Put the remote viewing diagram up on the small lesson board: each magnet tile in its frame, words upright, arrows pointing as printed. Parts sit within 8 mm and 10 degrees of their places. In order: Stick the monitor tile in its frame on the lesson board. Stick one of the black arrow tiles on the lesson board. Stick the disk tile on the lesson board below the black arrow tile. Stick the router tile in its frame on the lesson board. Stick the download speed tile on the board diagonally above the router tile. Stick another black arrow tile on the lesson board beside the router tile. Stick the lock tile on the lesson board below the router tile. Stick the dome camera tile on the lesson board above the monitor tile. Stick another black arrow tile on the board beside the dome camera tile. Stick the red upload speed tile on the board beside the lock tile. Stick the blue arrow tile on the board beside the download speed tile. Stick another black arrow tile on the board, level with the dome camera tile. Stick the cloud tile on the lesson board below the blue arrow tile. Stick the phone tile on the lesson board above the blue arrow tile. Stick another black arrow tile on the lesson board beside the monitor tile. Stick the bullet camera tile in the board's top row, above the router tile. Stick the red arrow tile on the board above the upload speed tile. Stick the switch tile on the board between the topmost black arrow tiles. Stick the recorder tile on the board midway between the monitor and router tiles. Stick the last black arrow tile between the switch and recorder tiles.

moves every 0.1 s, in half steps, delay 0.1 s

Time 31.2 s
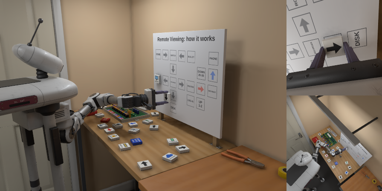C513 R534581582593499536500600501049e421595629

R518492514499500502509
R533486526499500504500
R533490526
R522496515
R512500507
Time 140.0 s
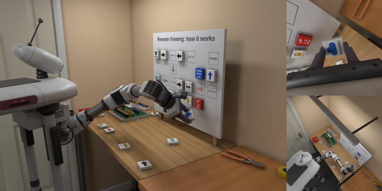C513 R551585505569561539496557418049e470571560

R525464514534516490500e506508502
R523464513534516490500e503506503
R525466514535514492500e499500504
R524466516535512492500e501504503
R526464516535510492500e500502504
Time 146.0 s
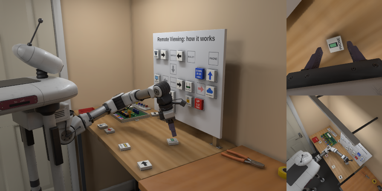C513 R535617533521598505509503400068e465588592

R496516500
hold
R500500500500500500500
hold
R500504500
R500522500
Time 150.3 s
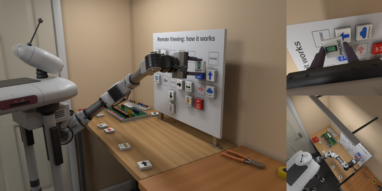C513 R566530516591512540492599488049e467566558

R535464505520514488500
R534484513511508494500
R530498516
R520502510500500500500
hold
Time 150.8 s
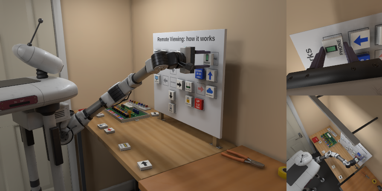C513 R575524519594502533498600500049e467566558

hold
hold
R503494503503500499510
R509488505503502499509
R512490507
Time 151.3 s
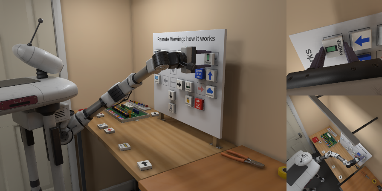C513 R576523519594501534498600501049e467566558

R514496508
R512500507
R507502503
R506500502
R504500501
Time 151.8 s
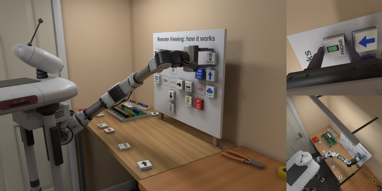C513 R579522521594501533498600501058e467566557

R502504501
R500508500
hold
hold
hold
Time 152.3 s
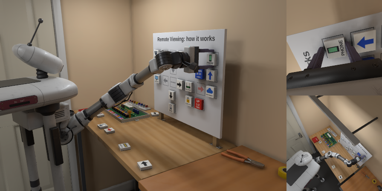C513 R579524521594501533498600501058e468567557

R489500496
R480500490
R484498492
R495500496
hold
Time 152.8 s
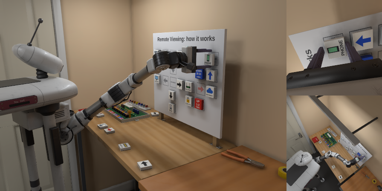C513 R576523519594501533498600501058e467566558

hold
R509496504500498500500
R519494505500496500500
R516496504
R507498503
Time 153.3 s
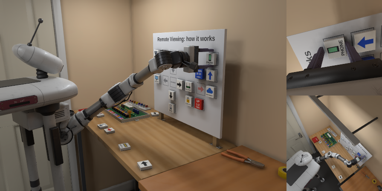C513 R578523520594502534498600501058e467566556

R505500504
hold
R502504501
R500506500
R502506501
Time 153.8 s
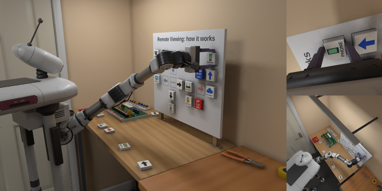C513 R580523520594501534498600501058e468567555

hold
R499500502
hold
R496500499500500500510
R485500490
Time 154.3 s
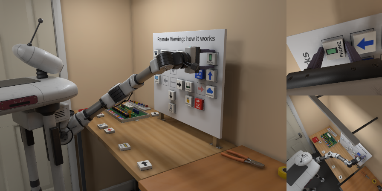C513 R580524520594501534498600501058e468567555

R470502482
R454516474
R444534468
R442548467e500512532
R444554468
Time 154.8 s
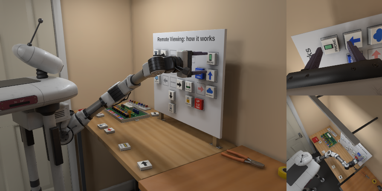C513 R569529514594501534499600501068e467566560

R448560469496500509500
R448562469493500519500
R448566469489500528500
R448568469487500534500
R448568469486500535500
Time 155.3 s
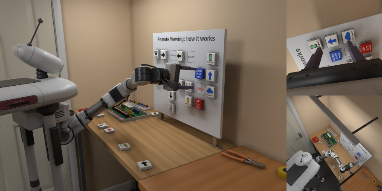C513 R555545506593517533484599495068e467569564

R448570469486500535500
R448570469486500535500e516520480
R447570471487498538500e519524477
R447570471487500538500
R448570469486500535500
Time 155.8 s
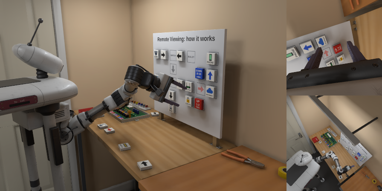C513 R540563498582549530453587484068e471573560

R447570471486500535500e507510488
R446570468486500535500e496492494
R445568470486500535500e494490500
R447568471486500535500e501500498
R447570471487500538500e505508498
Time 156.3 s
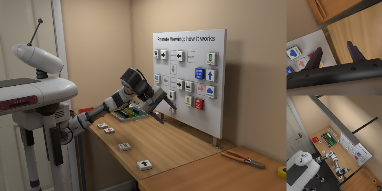C513 R526581490562576522429565475068e472575558

R447570471487500538500e508514497
R447570471486500535500e509518499
R447570471486500535500e505512504
R449570472486500535500e502506507
R449568472486500537500e506516507
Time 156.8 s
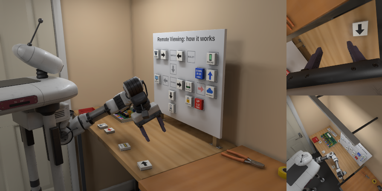C513 R512600483533593512412536469068e474578558

R451570472486500537500e512530507
R454570474486500535500e510526508
R467562481488500530500e509526510
R479546488491500522500e510530506
R490526494495500513500
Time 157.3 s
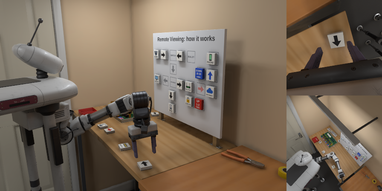C513 R501616477506600502406506466068e476583560

hold
hold
hold
R503522503500502500500
R503542503
R503546503
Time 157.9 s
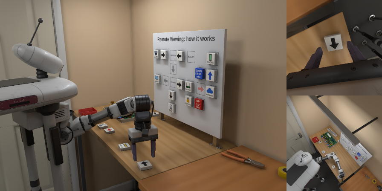C513 R500620476500600500406500467068e477587560

R502534501500502500473
R500518500
R500508500500500500500
hold
hold
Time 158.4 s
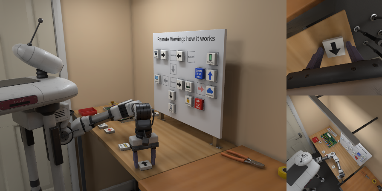C513 R500628477500600500405500468055e478590562

hold
hold
hold
R498480506503500493500
R501458515508498484500
R506444545512498475500
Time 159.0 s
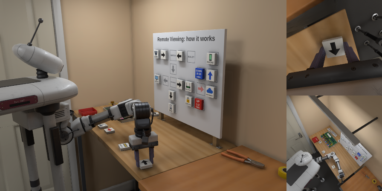C513 R500626477504600501405504468049e477589562

R512440575513498471500
R515442596514496469500
R516444598514496469500
R518448599516496470500e454466568
R517448601517496468500e453472567
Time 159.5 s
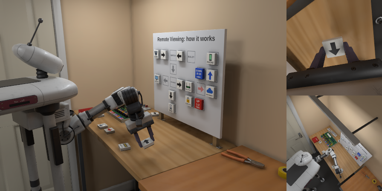C513 R504611499530594513411533467049e468576575

R515448600517496468500
R515448600515498467500
R515450600514498469500
R515450600514496469500
R515450600516496470500
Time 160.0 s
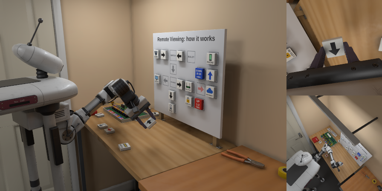C513 R508597525555579526426561471049e454570594

R515450600517496468500e436500561
R517450601515496467500e436508561
R517450601515496467500e432512560
R515450600514496469500e429514556
R515450600514496469500e430520553
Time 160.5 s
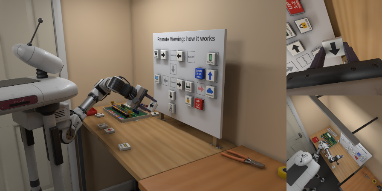C513 R512584552574556537448583479049e436570610

R517450601515496467500
R518452599517498468500
R519452600515498467500
R521452600515496467500
R524452599515496467500
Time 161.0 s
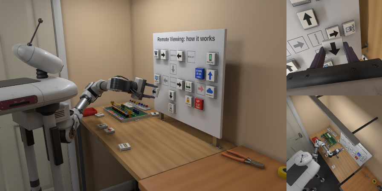C513 R517571579585527545475596490049e418577623

R525456596514498469500
R528466577513498473500e477542521
R530478556510498478500
R531488536
R529496524501500496500
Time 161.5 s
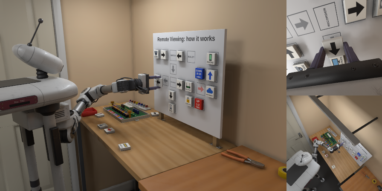C513 R525562599588501548499600501049e409586629

R519498512
hold
hold
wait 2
R504496501500498500510
R509490505499498502509
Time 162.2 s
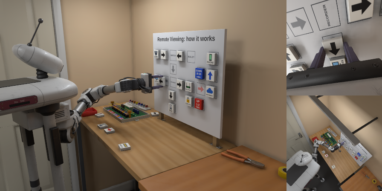C513 R528562601588500548499600501049e411588629

R514492508
R515496510
R512502507
R507500503
R506500502
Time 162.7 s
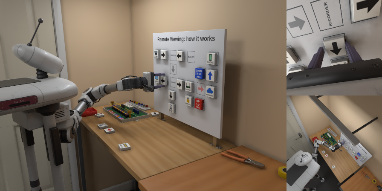C513 R531560603587501549498600500058e413587628

R504498501
R504504501
R502508501
R500506500
hold
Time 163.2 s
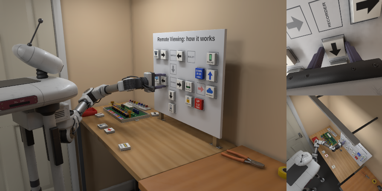C513 R532561603587501549499600500058e413587628

hold
hold
R484500492495500507510
R464502482490500515500
R440514479484500524500
